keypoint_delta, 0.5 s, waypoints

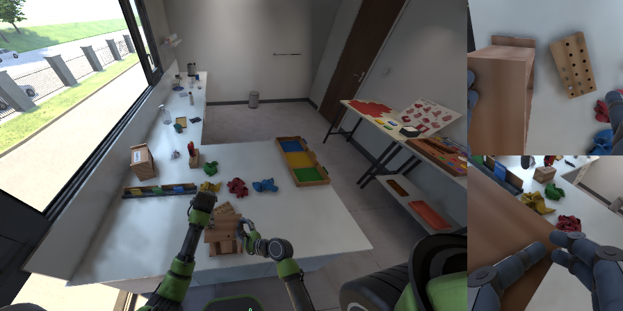R 34 765 326, -40 41 82, 70 -45 56, 4, tips 0 -8 143, 12 13 146, -12 13 147. L -117 767 394, 0 100 3, -9 -3 100, 126, tips 0 75 145, 12 -80 144, -12 -80 144. Base. Head -6 43. Camera 1839, 0 68 73, 100 0 0

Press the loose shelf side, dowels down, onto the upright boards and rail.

R502512500488513488515494511t500479506i500500500m500499500 L500516491497492508500507519t500500500i500519507m500517507 B500500500
